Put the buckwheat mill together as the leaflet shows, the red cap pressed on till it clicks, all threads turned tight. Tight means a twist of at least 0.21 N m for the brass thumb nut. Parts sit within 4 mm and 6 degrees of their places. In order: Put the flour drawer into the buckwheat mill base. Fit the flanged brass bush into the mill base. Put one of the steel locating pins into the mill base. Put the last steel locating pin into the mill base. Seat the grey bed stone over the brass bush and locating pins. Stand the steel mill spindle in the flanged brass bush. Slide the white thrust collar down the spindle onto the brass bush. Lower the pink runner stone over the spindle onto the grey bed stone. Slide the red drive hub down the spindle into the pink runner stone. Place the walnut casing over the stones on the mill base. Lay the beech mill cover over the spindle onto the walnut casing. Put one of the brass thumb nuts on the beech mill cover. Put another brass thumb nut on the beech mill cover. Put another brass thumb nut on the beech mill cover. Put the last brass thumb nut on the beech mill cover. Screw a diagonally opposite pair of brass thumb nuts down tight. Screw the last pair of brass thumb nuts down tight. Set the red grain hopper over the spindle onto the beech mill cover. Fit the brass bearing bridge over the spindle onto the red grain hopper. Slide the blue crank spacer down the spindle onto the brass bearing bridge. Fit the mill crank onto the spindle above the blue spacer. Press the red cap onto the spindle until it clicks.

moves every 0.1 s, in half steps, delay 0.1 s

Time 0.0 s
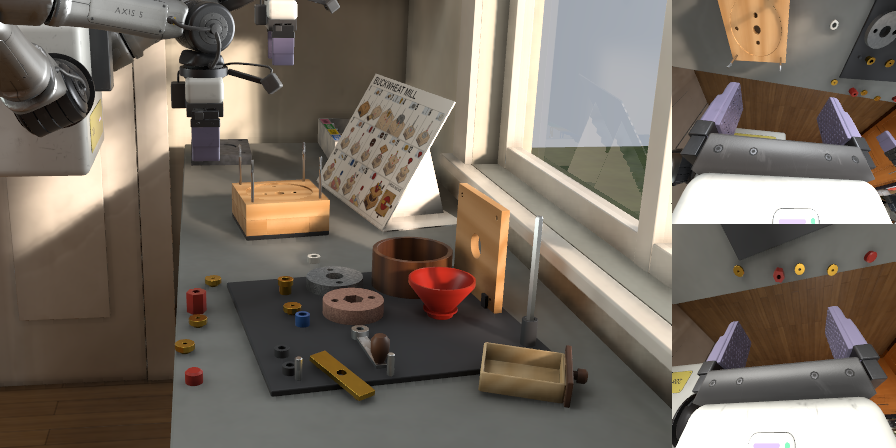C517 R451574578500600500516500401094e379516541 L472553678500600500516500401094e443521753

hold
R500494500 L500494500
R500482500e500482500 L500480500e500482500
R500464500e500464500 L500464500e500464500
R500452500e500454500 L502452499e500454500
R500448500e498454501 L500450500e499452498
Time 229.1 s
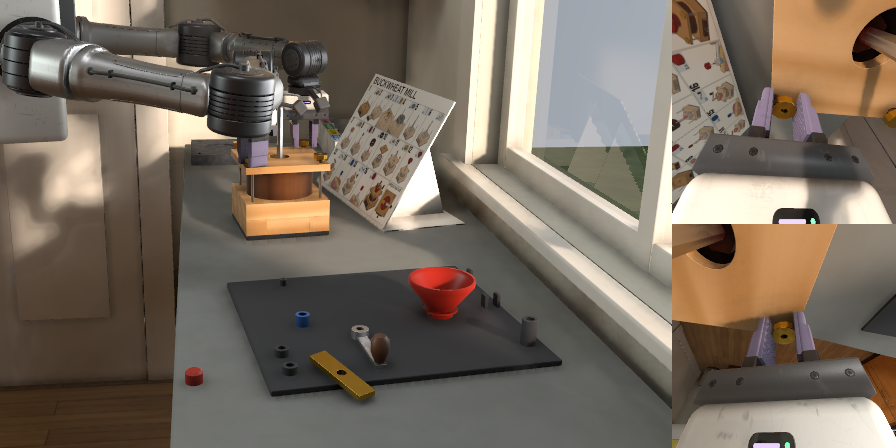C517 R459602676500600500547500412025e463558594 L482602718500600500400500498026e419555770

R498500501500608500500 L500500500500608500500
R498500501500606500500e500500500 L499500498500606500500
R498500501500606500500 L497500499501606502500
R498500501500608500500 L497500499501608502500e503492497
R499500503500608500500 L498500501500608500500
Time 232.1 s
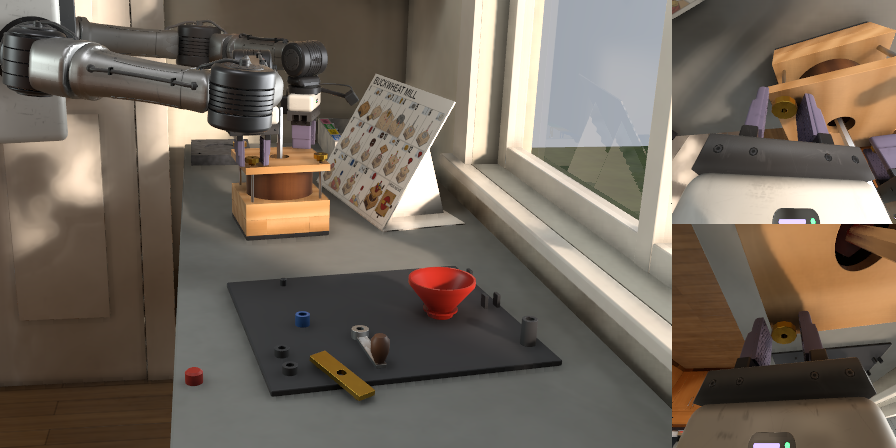C517 R458602676500600500590500543036e463556594 L482602718500600500497500400036e419557770

R500500500500488500500
R500500500
R500500500500500500464 L500500500500500500463
hold
hold
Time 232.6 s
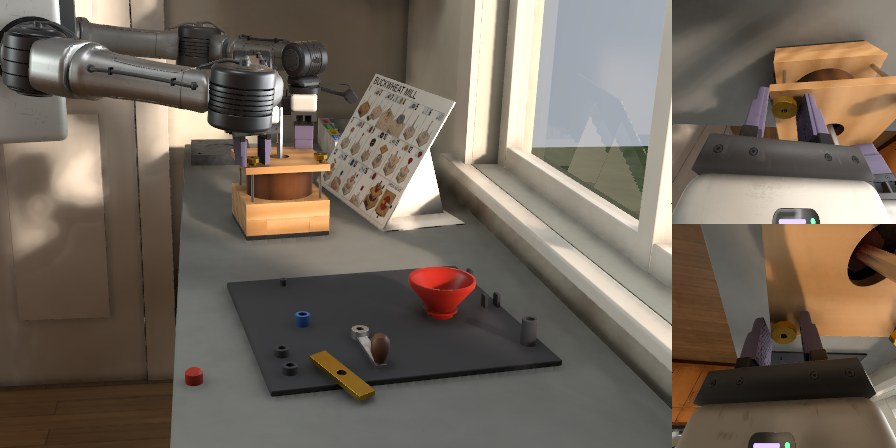C517 R458602676500600500588500548036e463556594 L482602718500600500503500400033e419557770

hold
hold
hold
hold
hold
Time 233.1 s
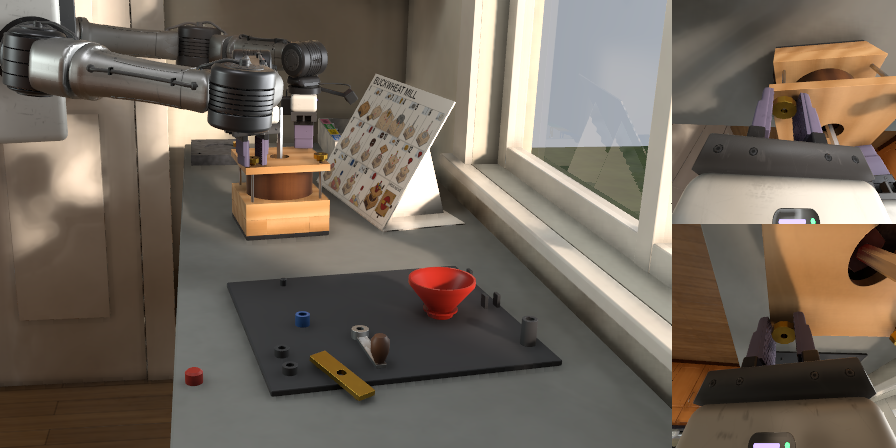C517 R458602676500600500588500548025e463556594 L482602718500600500503500400026e419557770

R500500500500524500500 L500500500500524500500
R500500500500566500500 L500500500500566500500
R500500500500596500500e500500500 L500500500500596500500e499490503
R500500500500606500500 L500500500500606500500
R500500500500608500500 L500500500500608500500
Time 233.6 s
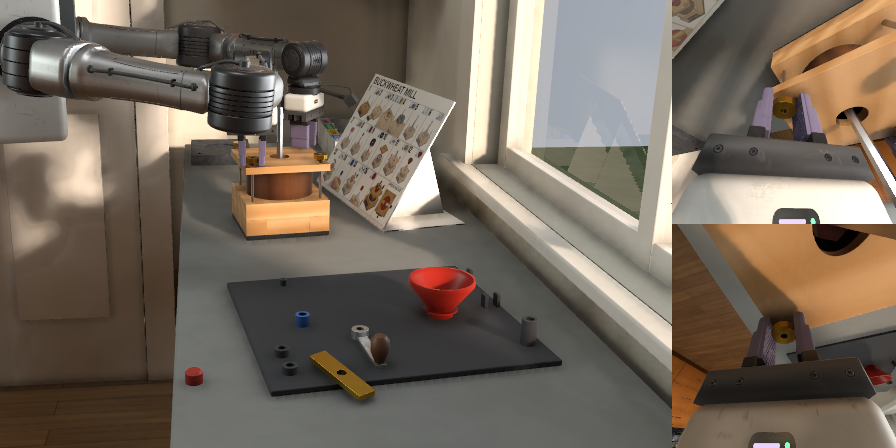C517 R458602676500600500599500489025e463557594 L482602718500600500446500416026e419556770

R500500500500608500500 L500500500500608500500
R500500500500606500500 L500500500500606500500e502492499
R500500500500606500500 L500500500500606500500
R498500501500608500500e500502500 L500500500500606500500
R498500501500608500500 L500498500500608500500
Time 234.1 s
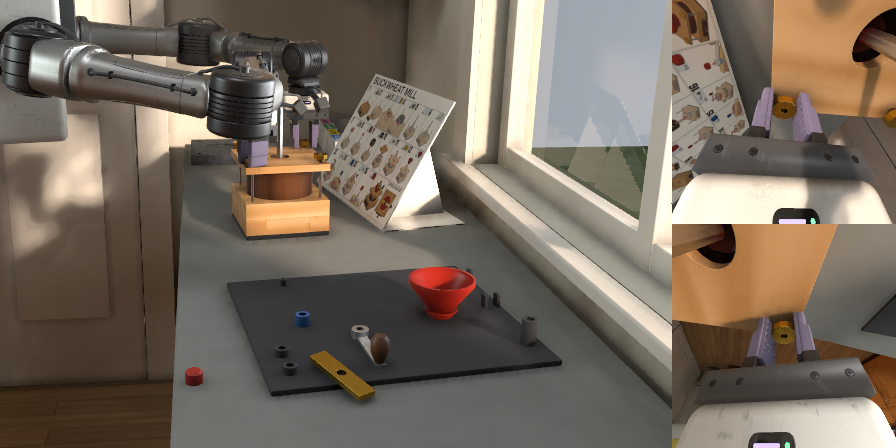C517 R459602676500600500546500411025e462559594 L482602718500600500400500498026e419555770

R498500501500606500500 L500498500500608500500
R498500501500606500500 L500498500500608500500e500494500
R498500501500608500500 L498498501500606500500
R498500501500608500500e500502504 L498498501500608500500
R498500501500608500500 L498498501500608500500
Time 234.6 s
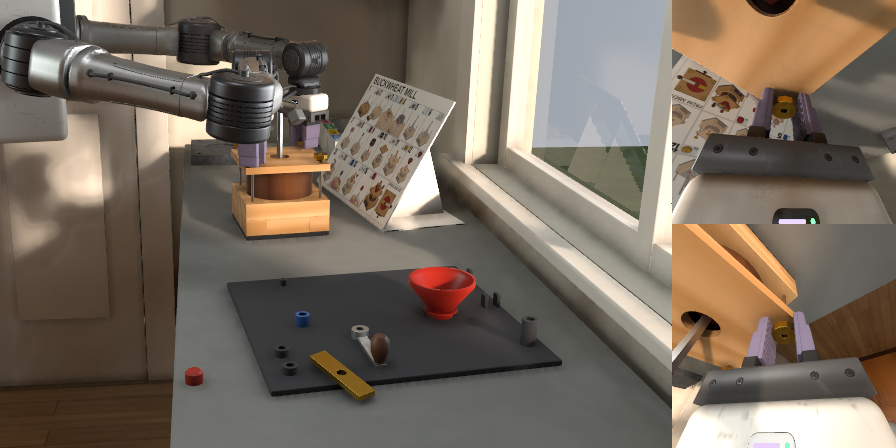C517 R459602676500600500452500412025e462560594 L482602718500600500443500582026e419554770

R499500503500606500500 L498498501500608500500
R499500503498584501500 L498498501500584500500e502494499
R499498503498542501500 L498498501500542500500
R499498503500512500500
hold
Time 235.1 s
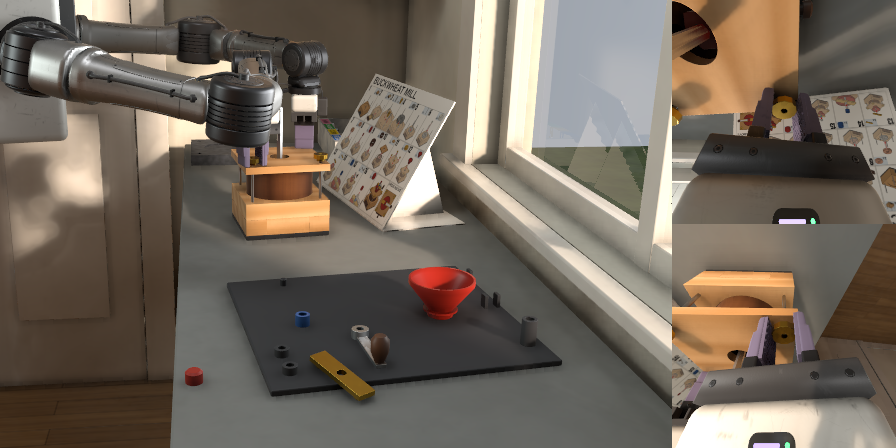C517 R459602676500600500412500453025e462561594 L482602718500600500498500600026e419554770

hold
R499498503500498500511 L498498501500500500510
hold
hold
hold
hold
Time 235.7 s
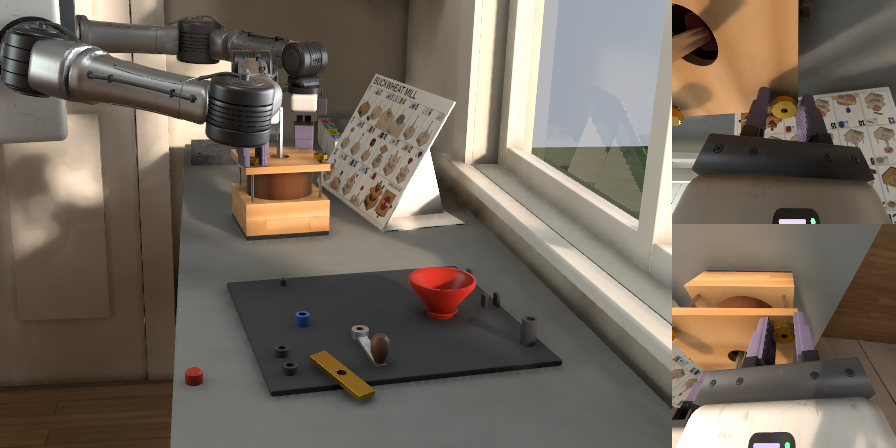C517 R458602676500600500412500453032e462561594 L482602718500600500498500600036e419554770

hold
R502500499500476500500 L500502500500476500500
R500500500500434500500 L500500500500434500500
R500500500500404500500e502488499 L500500500500404500500e503500497
R500500500500394500500 L500500500500394500500
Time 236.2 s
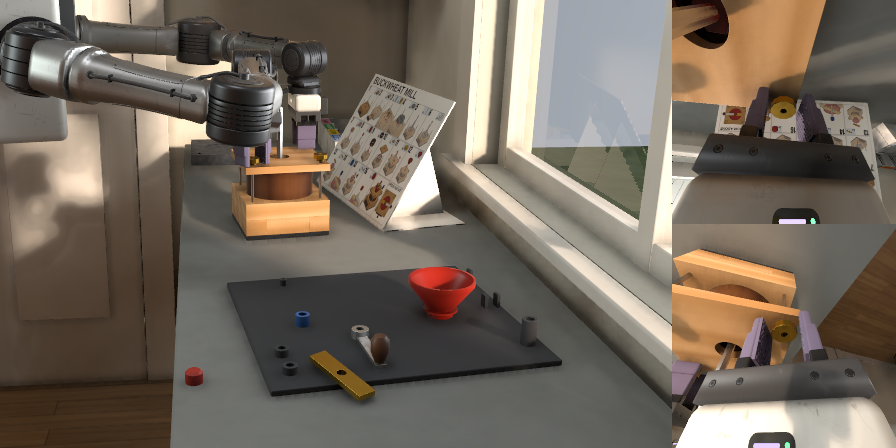C517 R458602676500600500438500422036e462560594 L482602718500600500459500591036e419554771

R502500499500394500500 L500500500500392500500
R500500500500394500500 L500500500500392500500e500498500
R500500500500394500500 L500500500500394500500
R500500500500392500500 L500498500500394500500
R500500500500392500500e501490497 L500500500500392500500
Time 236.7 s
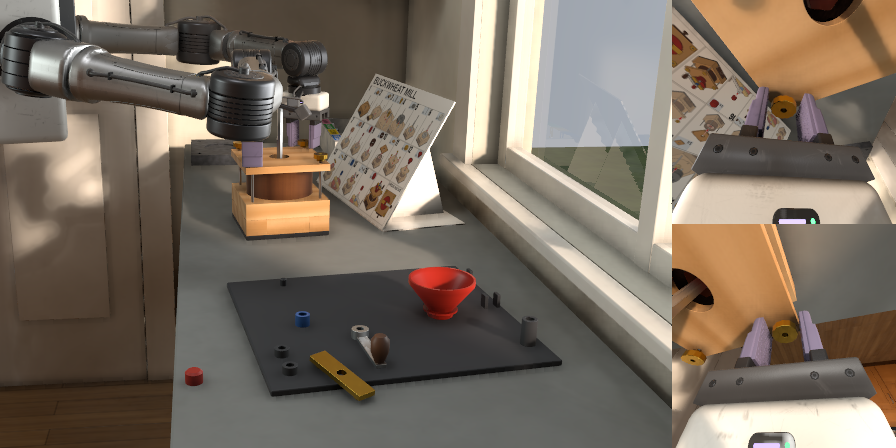C517 R458602676500600500530500405036e462559594 L482602718500600500401500516036e419555771

R500500500500392500500 L500500500500392500500
R500500500500392500500 L500500500500392500500
R500500500498394501500 L500500500500394500500e500498500
R500500500500394500500 L500500500500394500500
R500500500500394500500e501492502 L500500500500392500500
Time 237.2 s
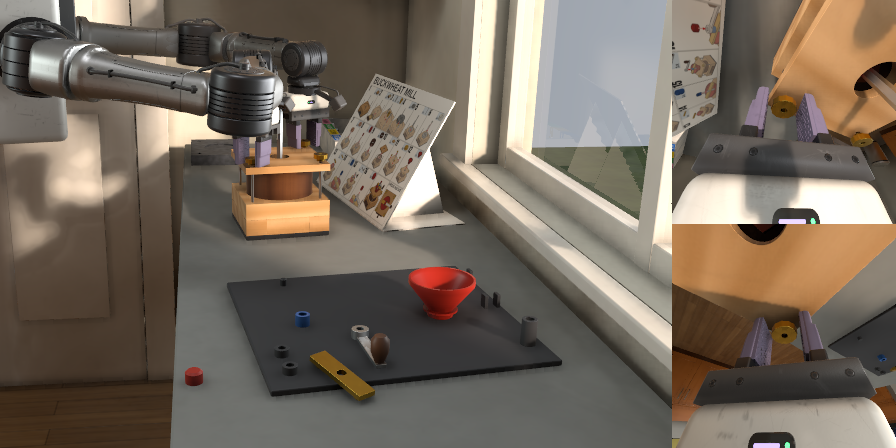C517 R458602676500600500596500472036e463557594 L482602718500600500432500427036e419555770

R499500498500392500500 L500500500500392500500
R500500500500392500500 L499500498500392500500
R500500500500416500500 L500500500500416500500
R500500500500458500500 L500502500500458500500
L500500500
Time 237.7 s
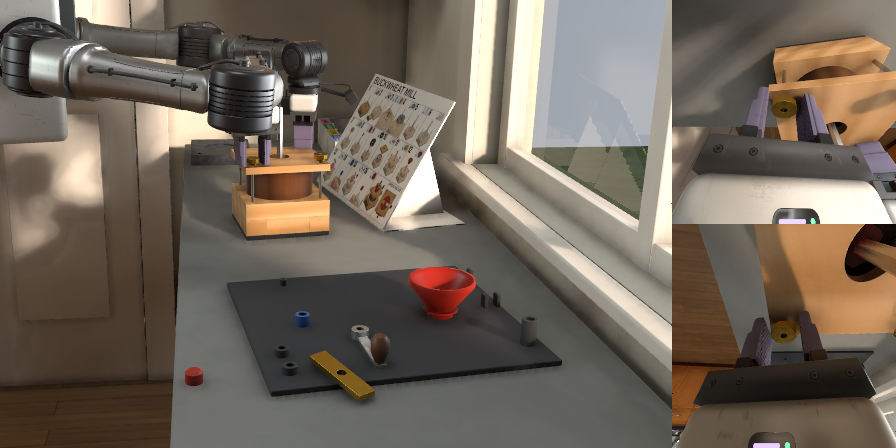C517 R458602676500600500588500547036e463556594 L482602718500600500502500400036e419557770

hold
R500500500500500500464 L500498500500502500463
hold
hold
hold
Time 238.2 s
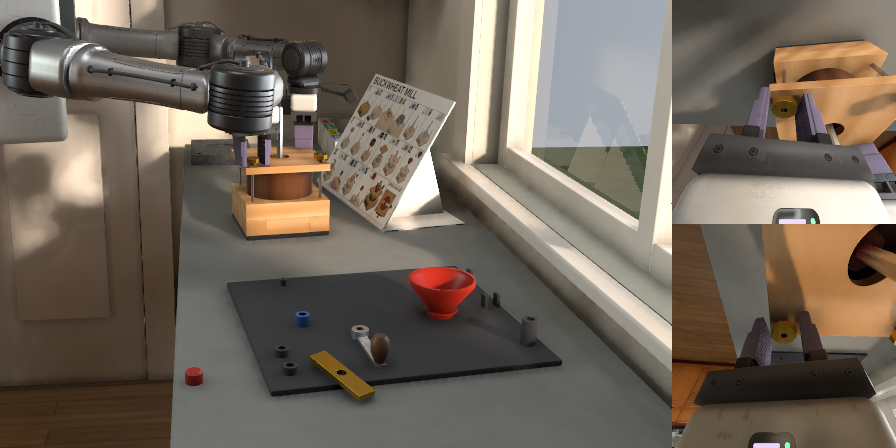C517 R458602676500600500588500548027e463556594 L482602718500600500502500400027e419557770

hold
hold
R500500500500524500500 L500500500500522500500
R500500500500566500500e501496502 L500500500500564500500e500494500
R500500500500596500500 L500500500500596500500
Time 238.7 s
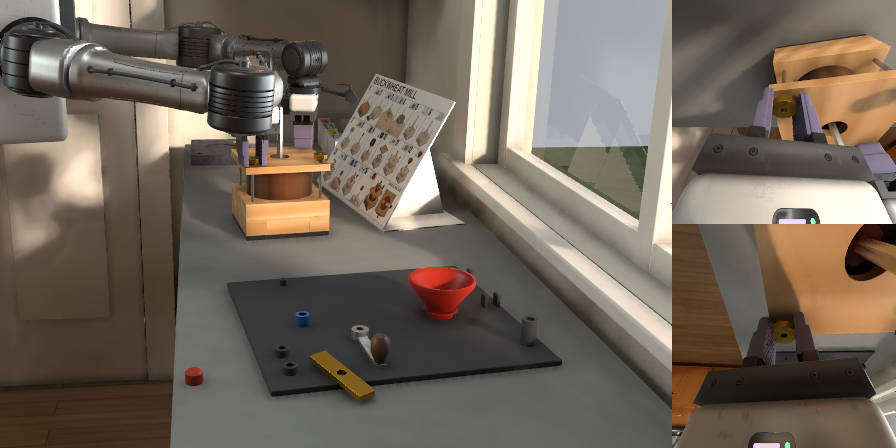C517 R458602676500600500596500528025e463556594 L482602718500600500482500402026e419557770

R500500500500606500500 L500500500500606500500
R500500500500608500500 L500500500500608500500e499492503
R500500500500608500500 L500500500500608500500
R500500500500606500500 L500500500500608500500
R500500500500606500500e500500500 L500500500500606500500
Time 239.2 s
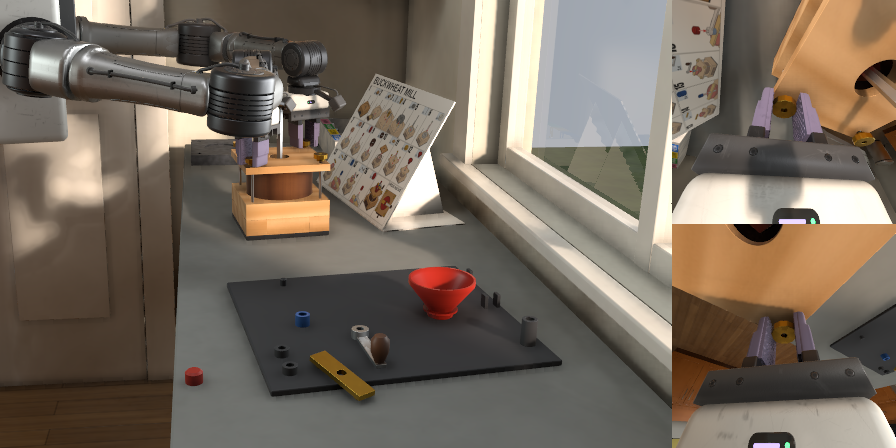C517 R458602676500600500577500436025e462558594 L482602718500600500408500461026e419555770

R500500500500608500500 L500500500501606502500
R498500501500608500500 L500500500501608502500e503492497
R498500501500608500500 L500500500500608500500
R498500501500606500500 L498500501498608501500
R498500501500606500500 L497500499501606502500
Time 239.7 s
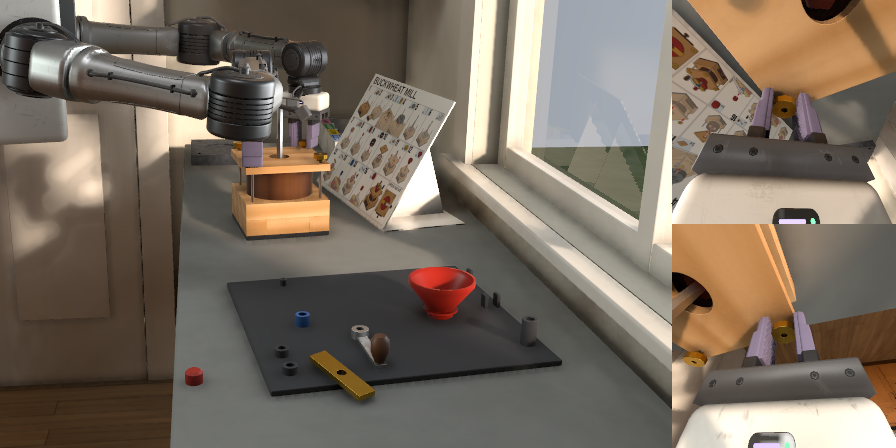C517 R459602676500600500489500401025e462560594 L482602718500600500416500555026e419555771

R498500501500608500500e501500502 L497500499500606500500e501492497
R499500503500608500500 L498500501500608500500
R499498503500606500500 L498500501501608502500
R499498503500584500511 L498500501501584502510
R499498503500542500500 L498500501501542502500
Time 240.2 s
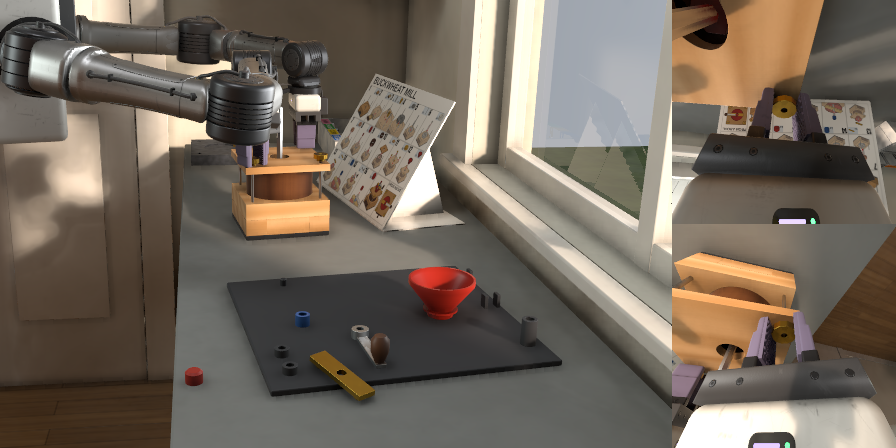C517 R458602676500600500417500444025e462560594 L482602718500600500487500599026e419554770

hold
hold
L498500501500500500500
R500500500498500501500
R501500497498478501500 L500500500500476500500
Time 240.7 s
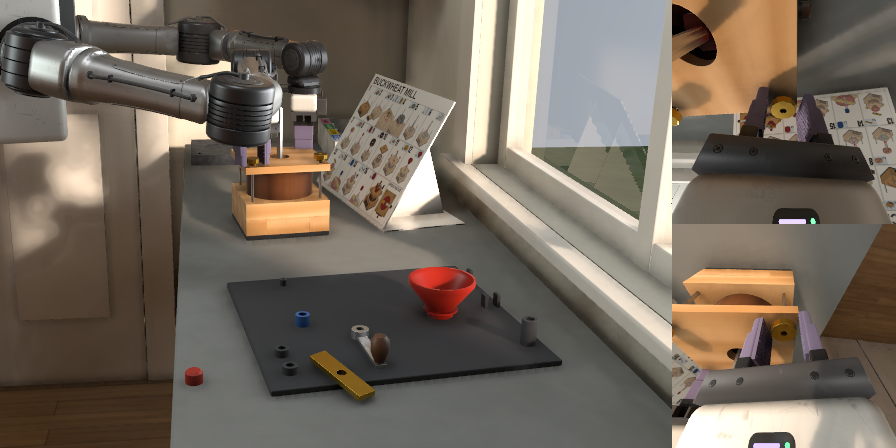C517 R458602676500600500412500453036e462561594 L482602718500600500498500600036e419554771

R502500499500436500500 L500500500500434500500e500498500
R500500500500404500500 L500500500500404500500
R500502500500394500500 L500498500500394500500
R500502500500392500500e502490499 L500500500500392500500e500500500
R500500500500392500500 L500500500500392500500
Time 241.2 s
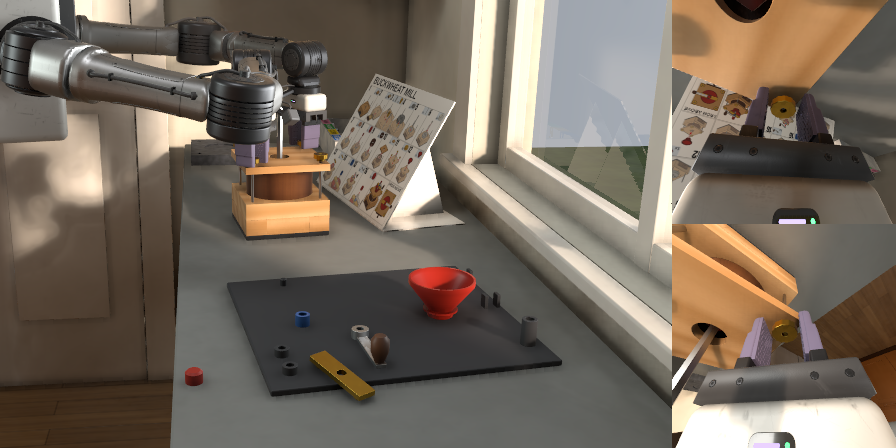C517 R458602676500600500472500404036e462559594 L482602718500600500427500568036e419554771

R500498500500392500500 L500500500500394500500
R500500500500394500500 L500500500500394500500
R499500498500394500500 L500500500500392500500e503502497
R499500498500392500500 L500500500500392500500
R500500500498392501500e501488502 L500500500500394500500e501496502
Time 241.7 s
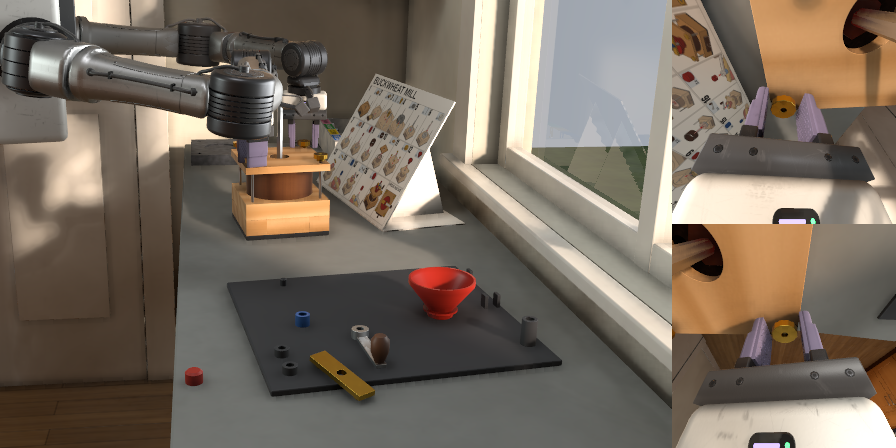C517 R458602676500600500564500423036e462558594 L482602718500600500403500477036e419555770

R501500502498392501500 L500502500500394500500
R501498502500394500500 L500500500500392500500
R500500500501394502500 L500500500500392500500
R499500498500392500500 L500500500500392500500
R500500500500392500500e500490500 L500500500500392500500e500502500
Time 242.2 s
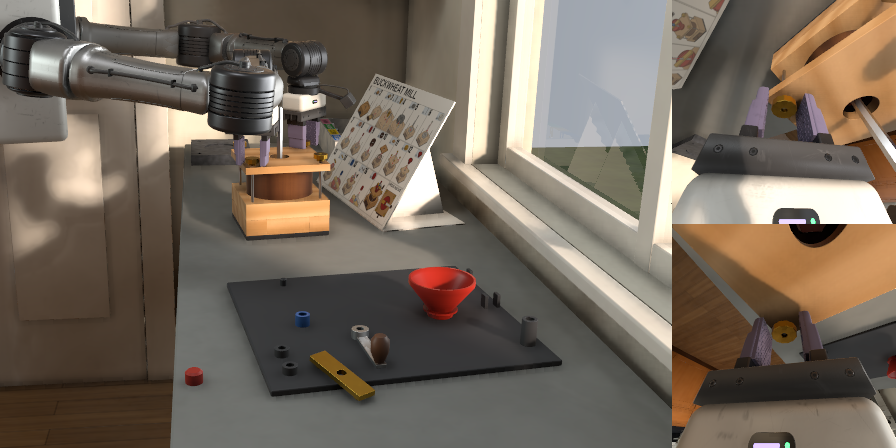C517 R458602676500600500599500511036e463557594 L482602718500600500465500406036e419557770

R500500500500416500500 L500500500500416500500
R500500500500458500500 L500498500500460500500
hold
L500500500
R500500500500502500464 L500500500500500500463
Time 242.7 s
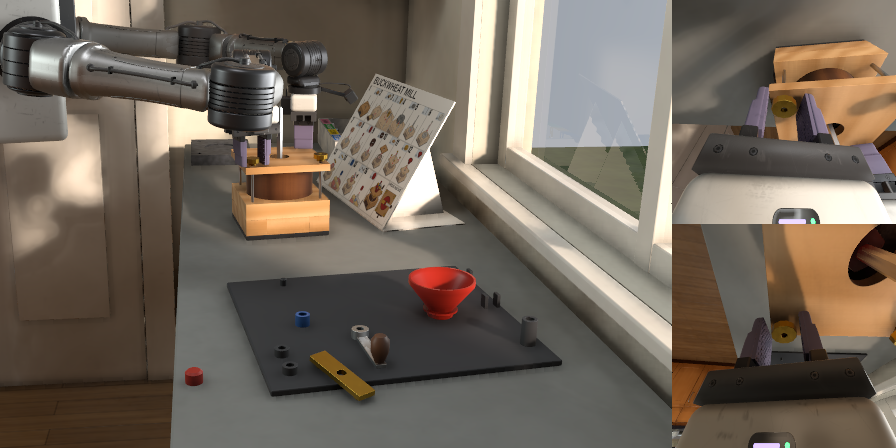C517 R458602676500600500588500547036e463556594 L482602718500600500502500400036e419557770

hold
R500500500500500500500 L500500500
hold
hold
hold
R500500500500524500500 L500500500500524500500
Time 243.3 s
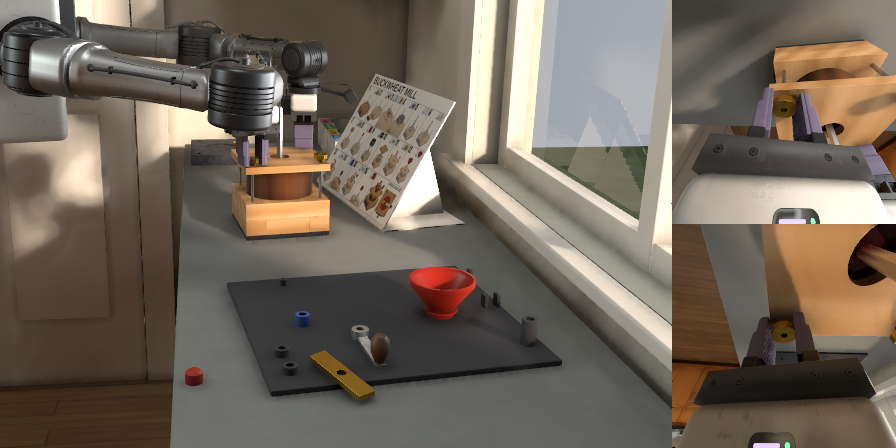C517 R458602676500600500588500547025e463556594 L482602718500600500502500400026e419557770

R500500500500566500500 L500500500500564500500
R500500500500596500500 L500500500500596500500
R500500500500604500500 L500500500500606500500e499492503
R500500500500606500500e500502500 L500500500500608500500
R500500500500608500500 L500500500500606500500
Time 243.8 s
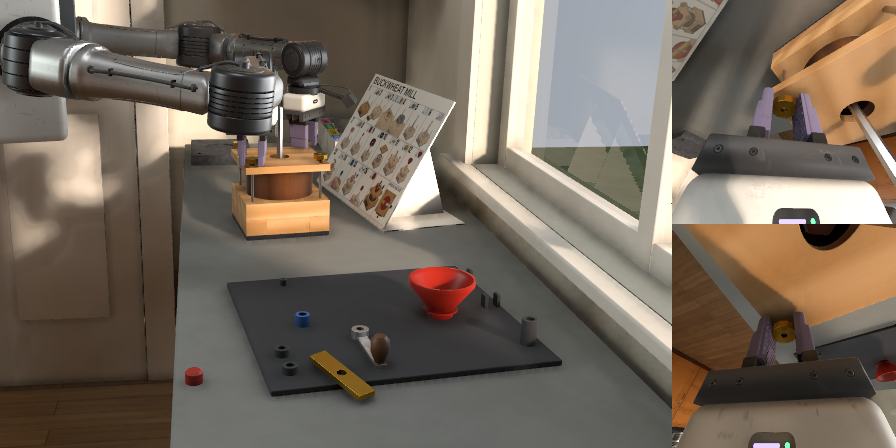C517 R458602676500600500598500480025e463557594 L482602718500600500438500422026e419555770

R500500500500608500500 L500500500500606500500
R500500500500608500500 L500500500500608500500
R498500501500608500500e500500500 L500500500500608500500e502492499
R498500501500606500500 L500500500500608500500
R498500501500606500500 L499500498500606500500
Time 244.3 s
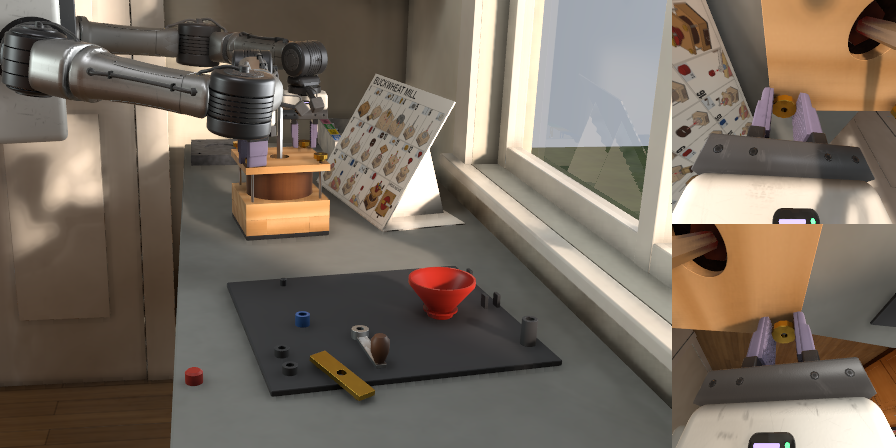C517 R459602676500600500537500407025e462558594 L482602718500600500400500508026e419554771

R498500501500608500500 L497500499501608502500
R498500501500608500500 L497500499501608502500e503494497
R498500501500606500500 L497500499500608500500
R499500503500606500500e501500502 L497500499501606502500
R499500503500608500500 L498500501501608502500
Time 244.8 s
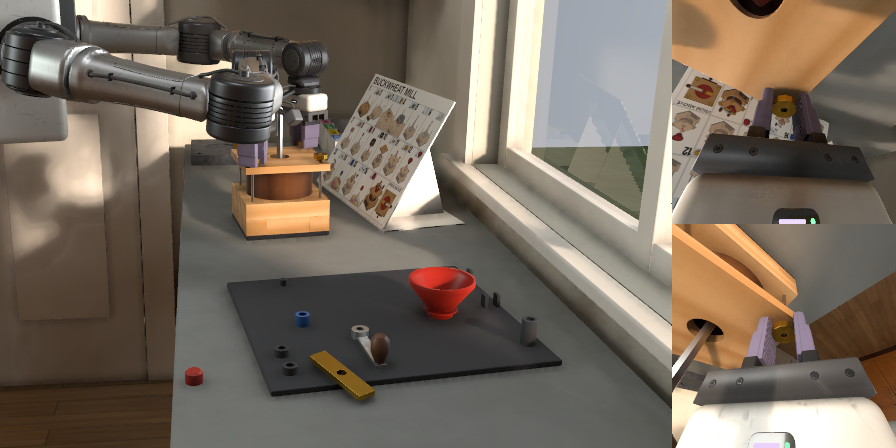C517 R459602676500600500444500417025e462560594 L482602718500600500452500587026e419554770

R499500503500584500500 L498500501500584500500
R499498503500542500500 L498500501500542500500
hold
hold
R499498503500500500511 L498500501501500502510
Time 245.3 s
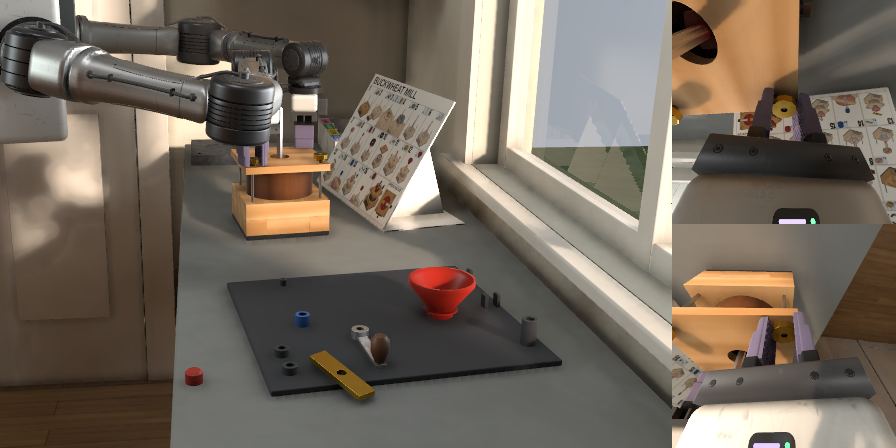C517 R459602676500600500412500453025e462561594 L482602718500600500497500600026e419554770

hold
L498500501500500500500
hold
hold
hold
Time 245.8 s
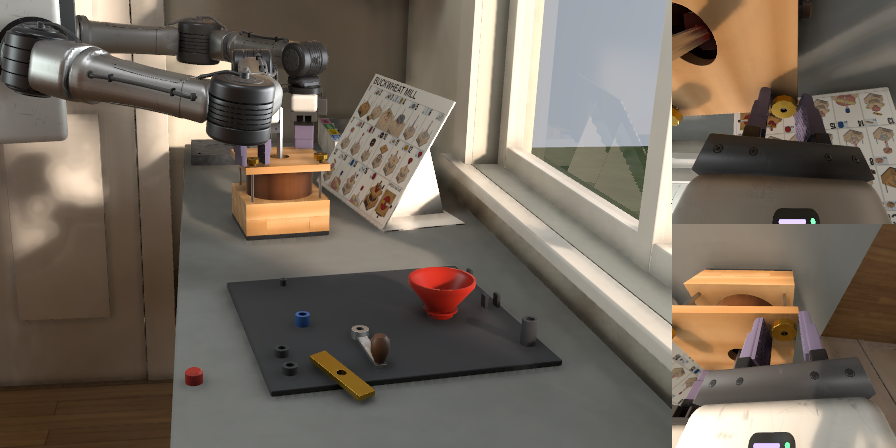C517 R458602676500600500412500453036e462561594 L482602718500600500498500600036e419554770

R502500499500492500500 L500498500500492500500
R500500500500456500500 L500500500500456500500e502492499
R500502500500418500500 L500500500500416500500
R500500500500398500500 L500500500500396500500
R500500500500392500500e501490502 L500500500500394500500
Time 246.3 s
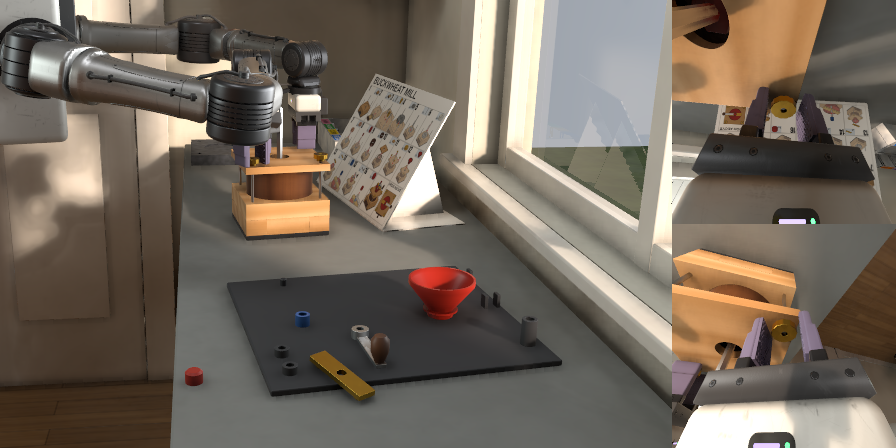C517 R458602676500600500437500422036e462560594 L482602718500600500458500591036e419554770

R500500500500392500500 L500500500500394500500
R500500500500392500500 L500500500500394500500
R500500500500394500500 L500500500500392500500e500502500
R500500500500394500500 L500500500500392500500
R500500500500392500500e501490497 L500500500500392500500
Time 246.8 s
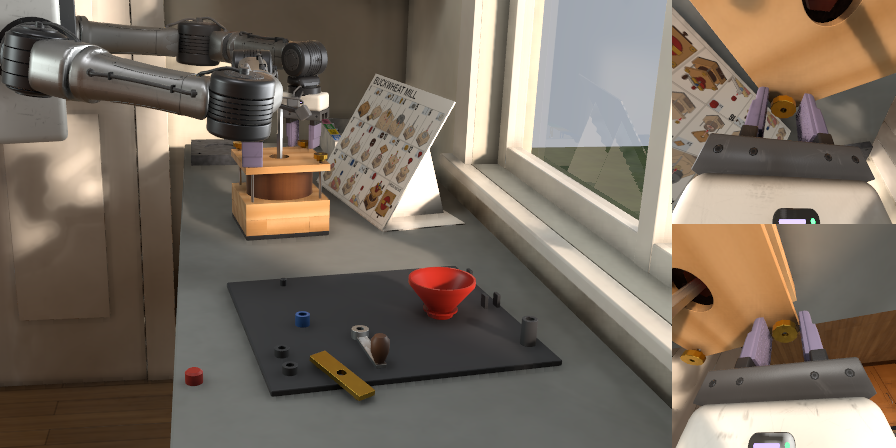C517 R458602676500600500530500405036e462559594 L482602718500600500401500516036e419555770

R500500500500392500500 L500500500500392500500
R500500500500394500500 L500500500500394500500
R500500500500392500500 L500500500500394500500e500500500
R500500500500392500500 L500500500500394500500
R500498500500392500500e501490497 L500500500500392500500
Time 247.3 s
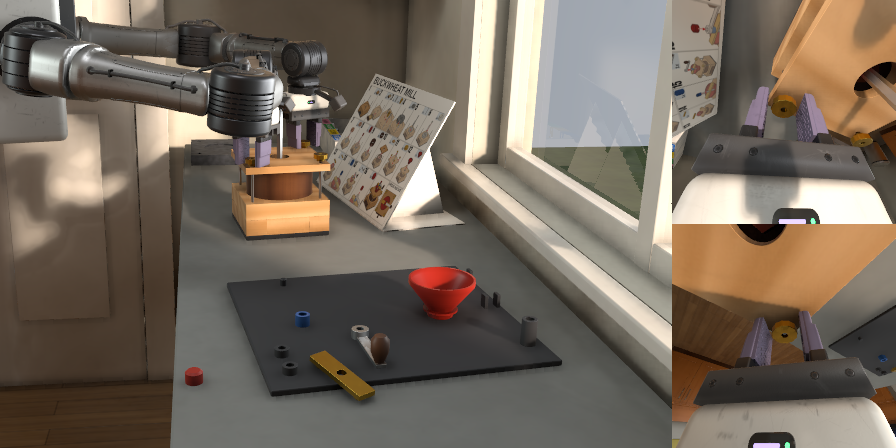C517 R458602676500600500596500472036e463557594 L482602718500600500432500427036e419556770

R500500500500394500500 L500500500500392500500
R500500500500402500500 L500500500500400500500
R500500500500436500500 L500500500500436500500
hold
L500500500
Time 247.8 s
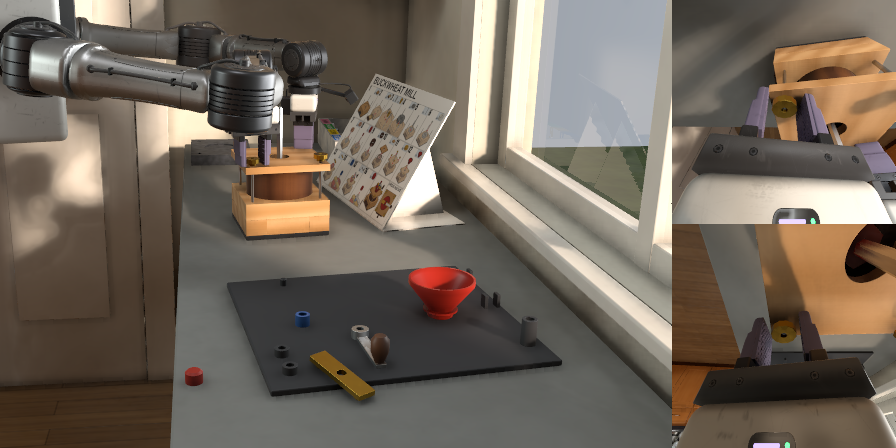C517 R458602676500600500588500547036e463556594 L482602718500600500502500400036e419557770

R500500500500500500464 L500500500500500500463
hold
hold
hold
hold
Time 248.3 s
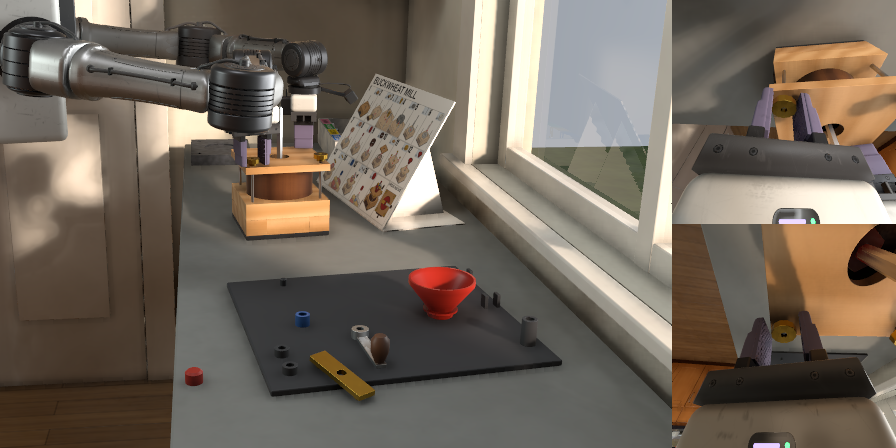C517 R458602676500600500588500547028e463556594 L482602718500600500503500400026e419557770

hold
hold
hold
R500500500500508500500 L500500500500508500500
R500500500500544500500 L500500500500544500500e499490503
R500500500500584500500e500498500 L500500500500584500500
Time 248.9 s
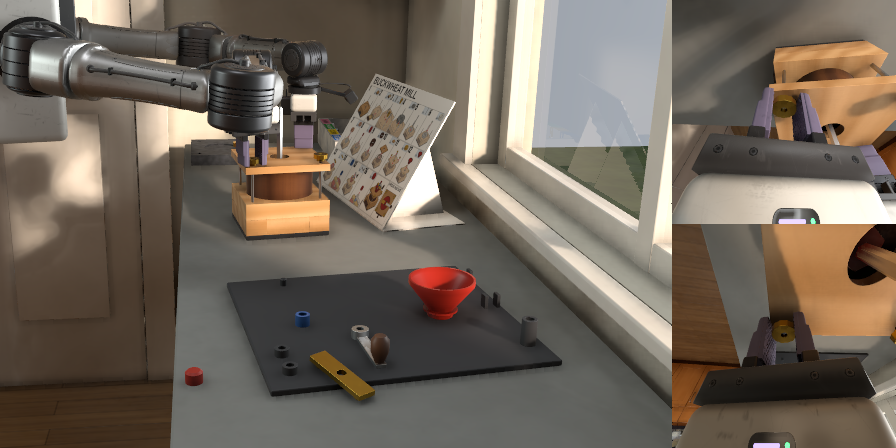C517 R458602676500600500589500546025e463556594 L482602718500600500501500400026e419557770

R500500500500602500500 L500500500500604500500
R500500500500606500500 L500500500500606500500
R500500500500608500500 L500500500500606500500
R500500500500608500500 L500500500500608500500
R500500500500606500500e501500502 L500500500501608502500e499492498
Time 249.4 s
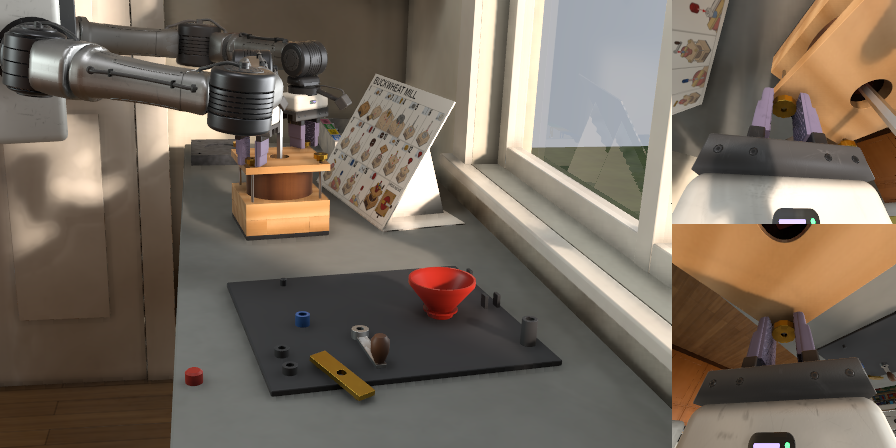C517 R458602676500600500592500460025e463557594 L482602718500600500424500435026e419556770

R498500501500606500500 L500500500501606502500
R498500501500608500500 L500500500500606500500
R498500501500608500500 L500500500498608501500
R498500501500606500500 L500500500500608500500e502490499
R498500501498606501500 L498500501500608500500
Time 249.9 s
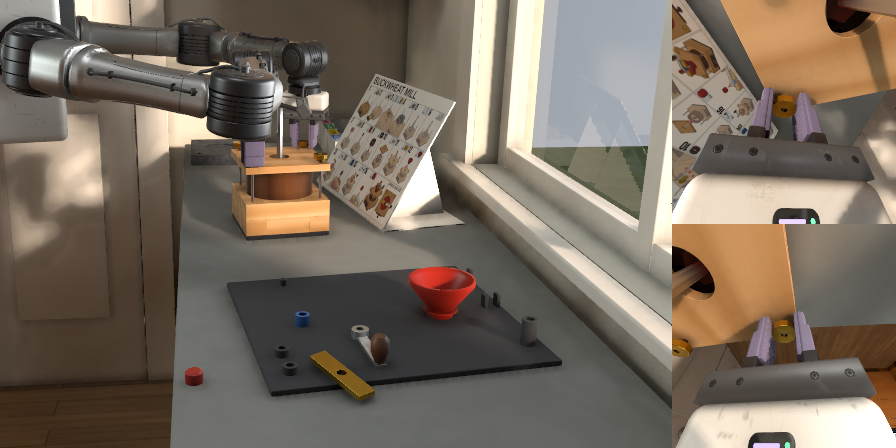C517 R459602676500600500509500400025e462559594 L482602718500600500407500537026e419554770

R498500501498608501500e501504502 L498500501500608500500
R498500501500608500500 L498500501500608500500
R499500503500608500500 L498500501500606500500
R499500503500600500511e500504500 L498500501500600500510
R499500503500564500500 L498498501500564500500
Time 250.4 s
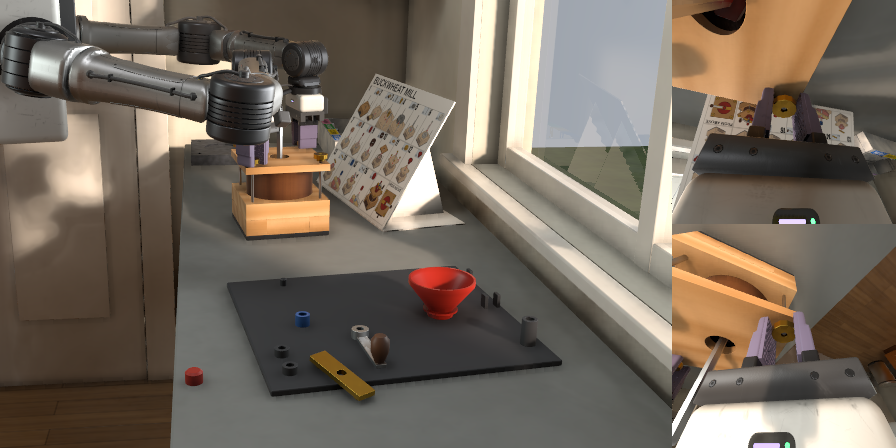C517 R459602676500600500422500437025e462561594 L482602718500600500478500598026e419554770

hold
hold
hold
L500500500500500500500
R500500500500492500500 L500500500500494500500
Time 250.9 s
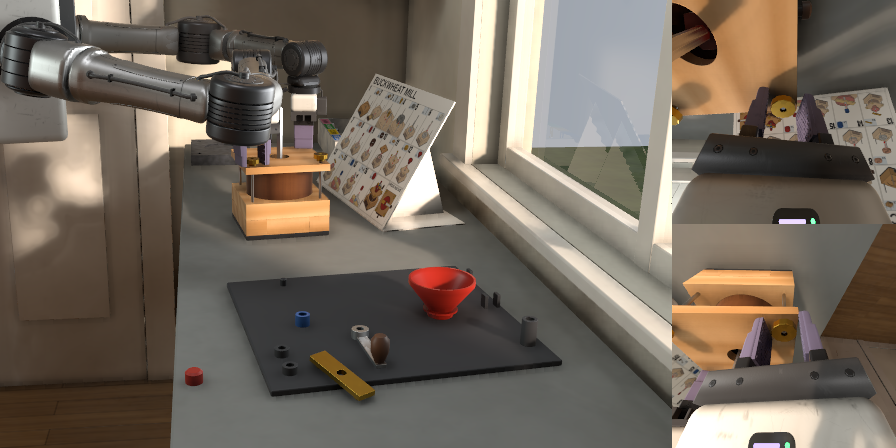C517 R458602676500600500412500453036e462561594 L482602718500600500497500600036e419554771

R500500500500456500500 L500500500500456500500
R500500500500418500500 L500500500500416500500e500498500
R500500500500398500500 L500502500500396500500
R500500500500394500500 L500500500500394500500
R500500500500392500500e502488499 L500500500500394500500e501500497
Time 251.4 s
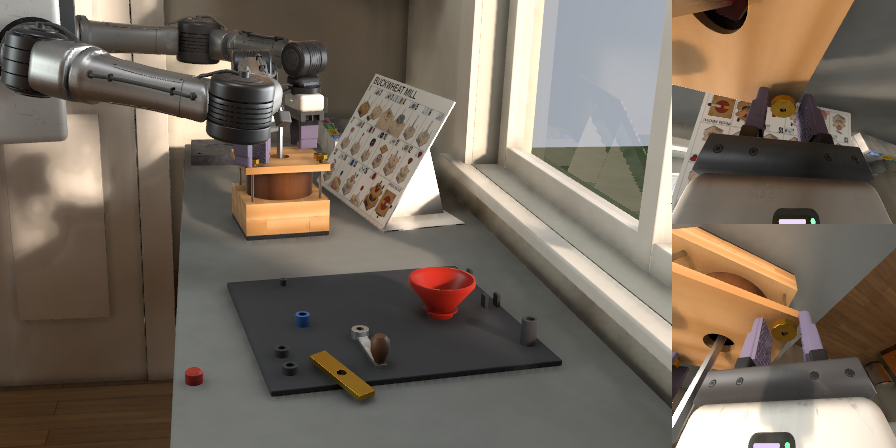C517 R458602676500600500454500411036e462560594 L482602718500600500441500581036e419555771

R500500500500392500500 L500500500500392500500
R502498499500392500500 L500500500500392500500
R499500498500394500500 L500500500500392500500e500500500
R500500500500394500500 L500500500500394500500
R500500500500392500500 L500500500500394500500
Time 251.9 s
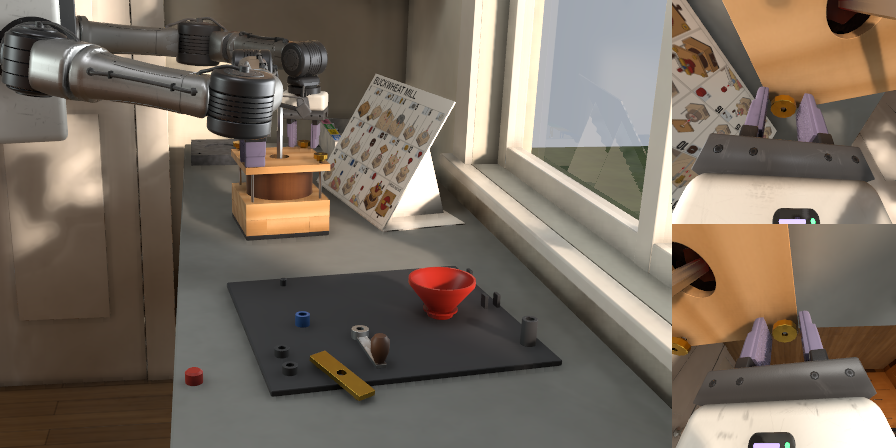C517 R458602676500600500548500412036e462558594 L482602718500600500400500496036e419555771

R500500500500392500500e501490502 L500500500500392500500
R500500500500392500500 L500500500500392500500
R500500500500394500500 L500500500500394500500
R500500500500394500500 L500500500500394500500e500500500
R500500500500394500500 L500500500500392500500
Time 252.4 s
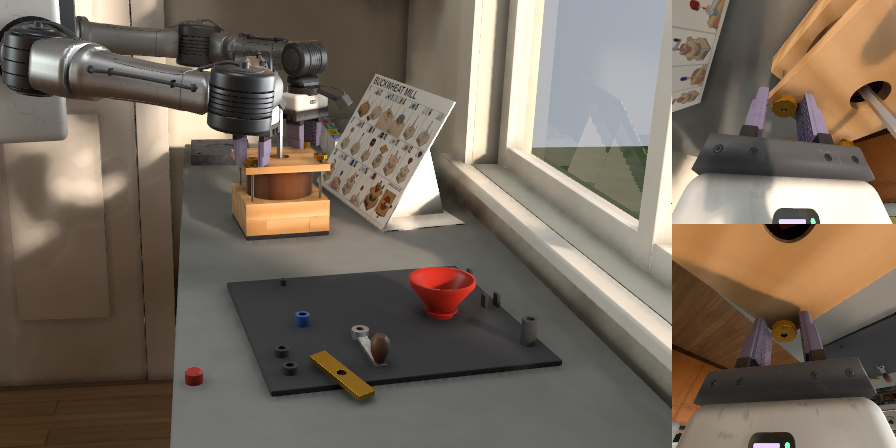C517 R458602676500600500600500491036e463557594 L482602718500600500447500415036e419556770

R500500500500400500500e501492502 L500500500500400500500
R500500500500436500500 L500500500498436501500
R500500500500476500500 L500500500500476500500
R500500500 L500500500500496500500
R500500500500500500464 L500500500500500500463
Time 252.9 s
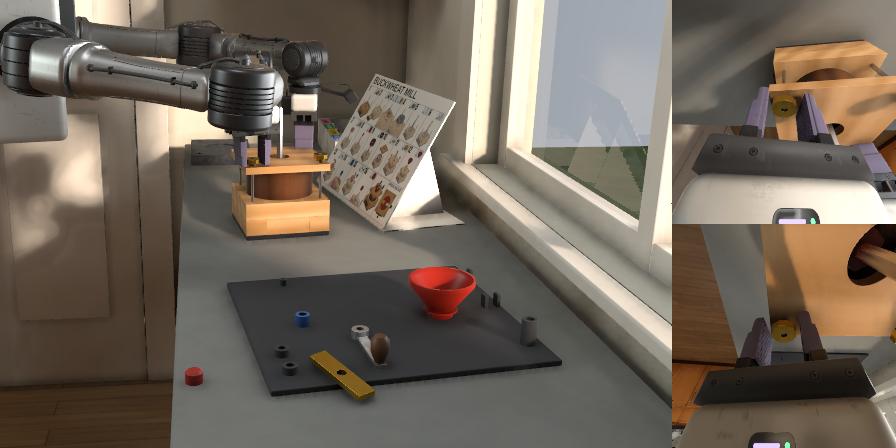C517 R458602676500600500588500547036e463556594 L482602718500600500503500400036e419556770

L500500500
hold
hold
hold
hold
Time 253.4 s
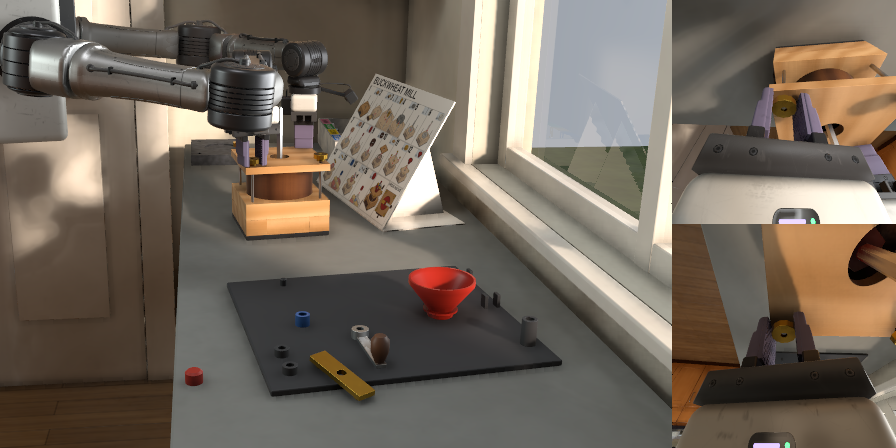C517 R458602676500600500588500547025e463556594 L482602718500600500503500400026e419556770

R500500500500508500500 L500500500500508500500
R500500500500544500500 L500500500500544500500
R500500500500582500500 L500500500500584500500
R500500500499602498500 L500500500500602500500e502492499
R500500500499606498500e501500502 L500500500500606500500
